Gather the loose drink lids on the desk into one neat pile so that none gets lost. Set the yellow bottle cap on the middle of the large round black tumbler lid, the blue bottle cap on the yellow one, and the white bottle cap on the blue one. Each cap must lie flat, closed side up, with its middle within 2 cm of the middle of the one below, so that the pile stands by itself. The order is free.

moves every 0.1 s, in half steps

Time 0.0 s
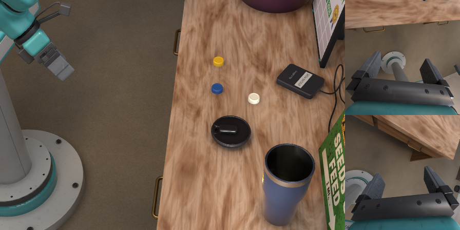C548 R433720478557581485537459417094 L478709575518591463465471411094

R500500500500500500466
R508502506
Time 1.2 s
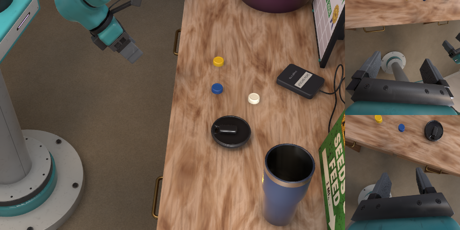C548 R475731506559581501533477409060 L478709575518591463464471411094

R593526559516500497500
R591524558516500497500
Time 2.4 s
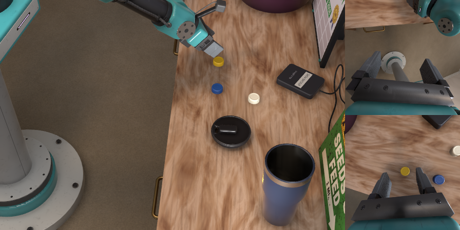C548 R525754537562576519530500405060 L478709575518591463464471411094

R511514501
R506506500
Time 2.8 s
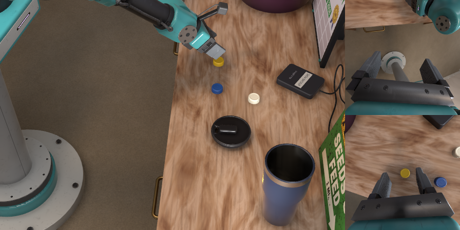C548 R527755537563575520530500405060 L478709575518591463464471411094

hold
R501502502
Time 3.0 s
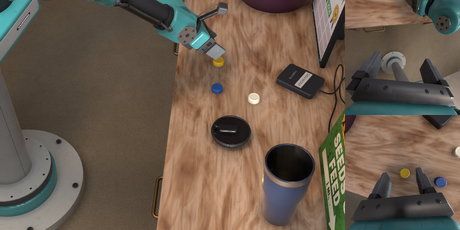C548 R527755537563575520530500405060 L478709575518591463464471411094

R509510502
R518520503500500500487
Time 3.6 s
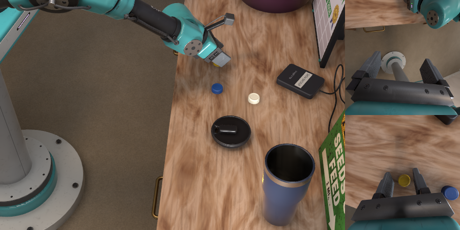C548 R532765538563575520530500405047 L478709575518591463464471411094

R500512500
hold
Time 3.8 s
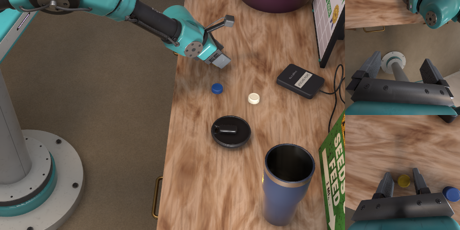C548 R531766538563575520530500405047 L478709575518591463464471411094

R500500500
R500500500500500500481
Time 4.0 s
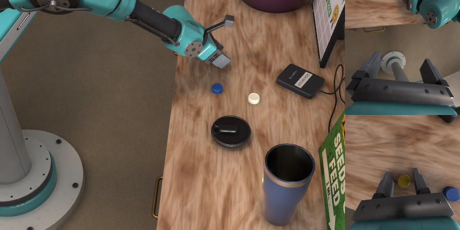C548 R532766538563575520530500405047 L478709575518591463464471411094

R500500500
hold
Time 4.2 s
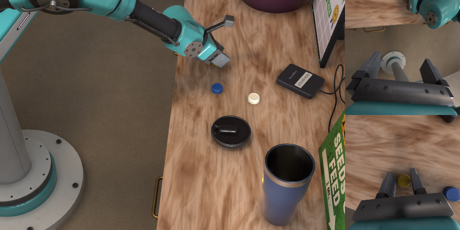C548 R532766538563575520530500405033 L478709575518591463464471411094

hold
hold
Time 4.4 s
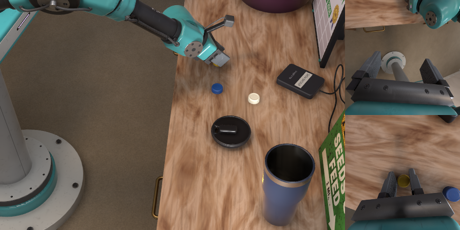C548 R532766538563575520530500405031 L478709575518591463464471411094

hold
hold
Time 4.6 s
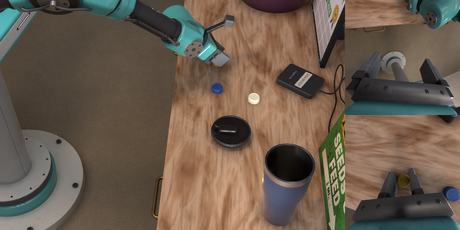C548 R532766538563575520530500405031 L478709575518591463464471411094

hold
R500486500
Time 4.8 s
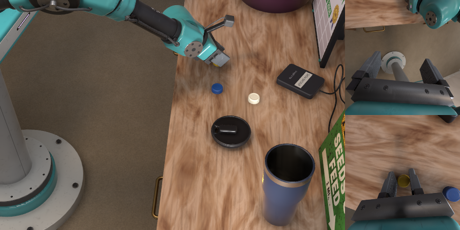C548 R531766538563575520530500405031 L478709575518591463464471411094

R500470494
R497456470500506500500
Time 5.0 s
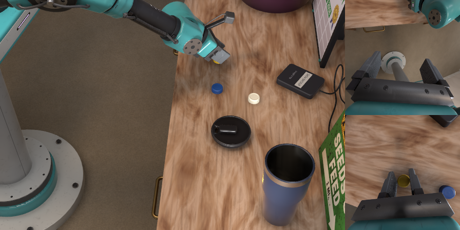C548 R531762537563575520530500405031 L478709575518591463464471411094

R493450442500514500500
R491456417498518501500
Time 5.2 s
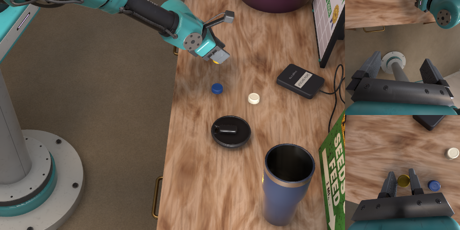C548 R531756530564575516524500403031 L478709575518591463464471411094

R489470401498522501500
R488482393500524500500
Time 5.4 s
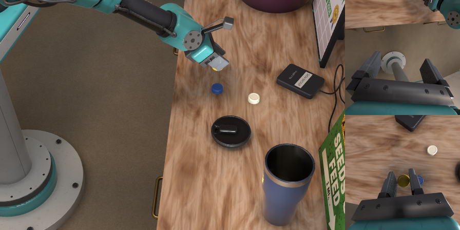C548 R529754519565575510516500401031 L478709575518591463464471411094

R488486393500524500500
R487492389500524500500
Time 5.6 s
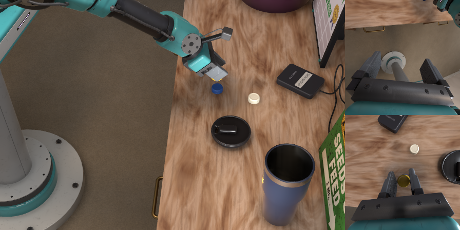C548 R528752507566575505507500400031 L478709575518591463464471411094

R488494391500524500500
R488498393498522501500
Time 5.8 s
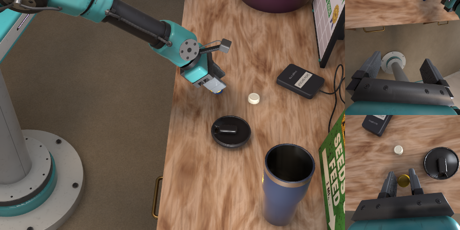C548 R527752495566575499498500400031 L478709575518591463464471411094

R486498393498522501500
R487500403500522500500
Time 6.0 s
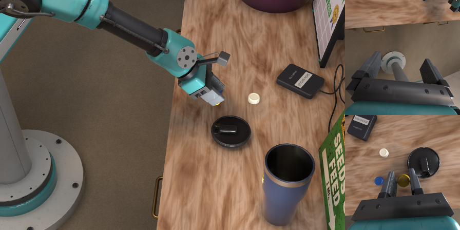C548 R525752484565575493490500400031 L478709575518591463464471411094

R490502417500518500500
R493500437498514501500
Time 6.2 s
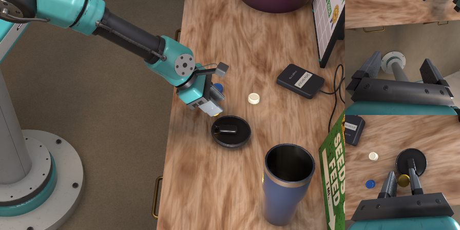C548 R524752475565575489484500401031 L478709575518591463464471411094

R495500457498508501500
R497500478500504500500
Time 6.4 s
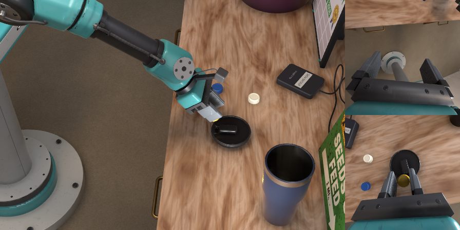C548 R524752471565575488482500402031 L478709575518591463464471411094

R498500488
hold
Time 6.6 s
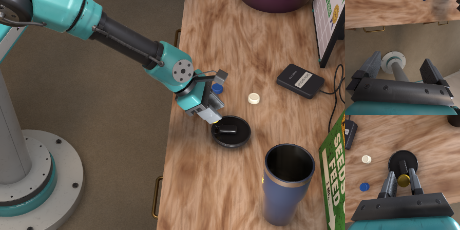C548 R524752471565575487481500402031 L478709575518591463464471411094

hold
hold
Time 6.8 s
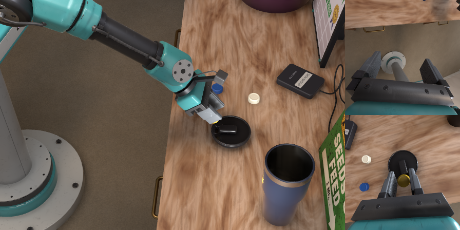C548 R524752471565575487481500402031 L478709575518591463464471411094

R514502498
R528502496
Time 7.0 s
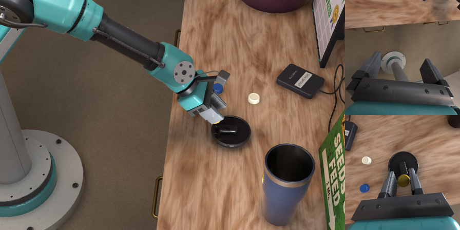C548 R526752470565575487481500402031 L478709575518591463464471411094

R540510494
R546514492
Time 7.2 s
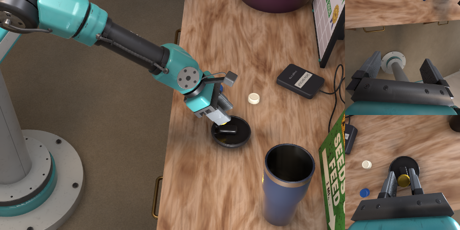C548 R530754470564575487481500402031 L478709575518591463465471411094

R534524494501502502500
R516524497
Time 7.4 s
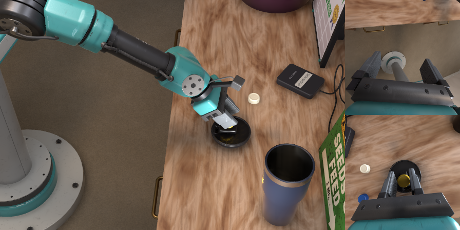C548 R533755469564576487481500402031 L478709575518591463464471411094

R504522501
R502516499
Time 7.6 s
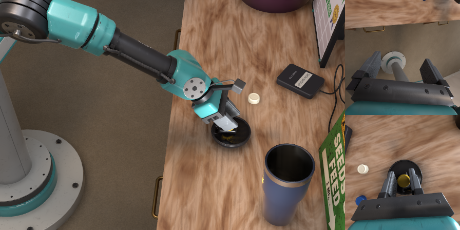C548 R534758469564576487480500402031 L478709575518591463464471411094

hold
R500502500
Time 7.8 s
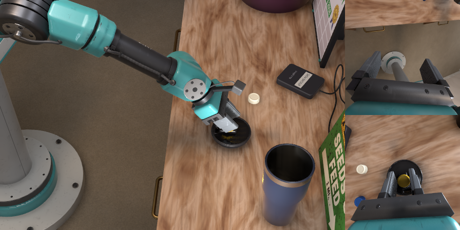C548 R534759469564576487480500402031 L478709575518591463464471411094

hold
hold
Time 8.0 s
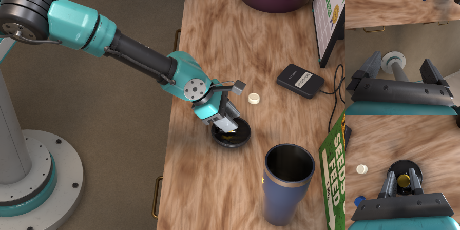C548 R534759469564576487480500402031 L478709575518591463464471411094

R500500500500500500516
hold
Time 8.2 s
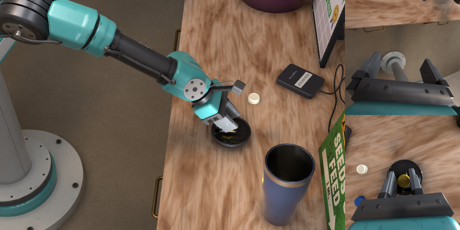C548 R534759469564576487480500402035 L478709575518591463464471411094

hold
hold
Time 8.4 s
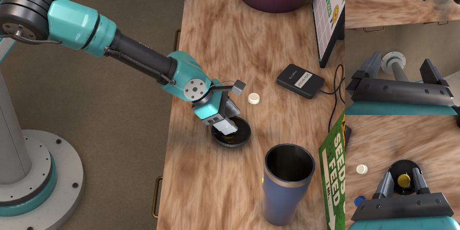C548 R534759469564576487480500402047 L478709575518591463465471411094

R500500500
hold
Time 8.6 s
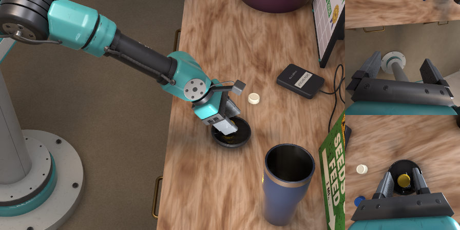C548 R534759469564576487480500402047 L478709575518591463464471411094

hold
hold
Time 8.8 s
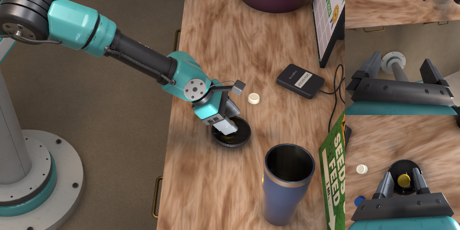C548 R534759469564576487480500402047 L478709575518591463464471411094

R496488501500498500513
R494474506
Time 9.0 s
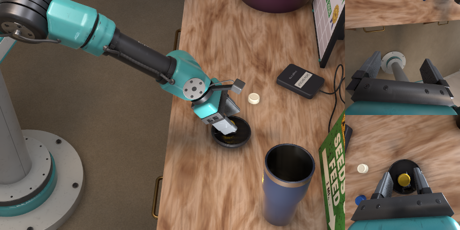C548 R533757469564576487481500402056 L478709575518591463464471411094

R488462529500496500500
R480464558500492500500
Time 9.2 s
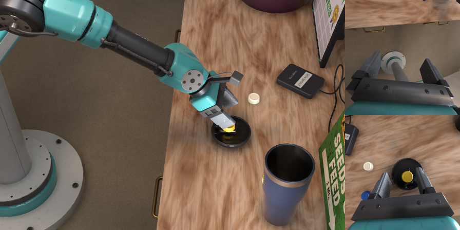C548 R532753474564576489483500401060 L478709575518591463464471411094

R479478582500488500500
R481500596500486500500
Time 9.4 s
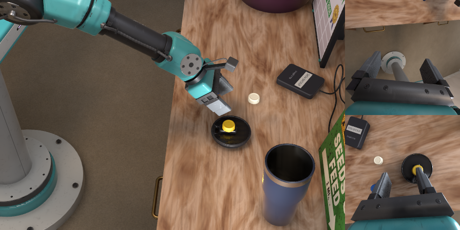C548 R529752483565576492488500401060 L479709575518591463465471411094

R483516603500486500500
R484522599502486499500
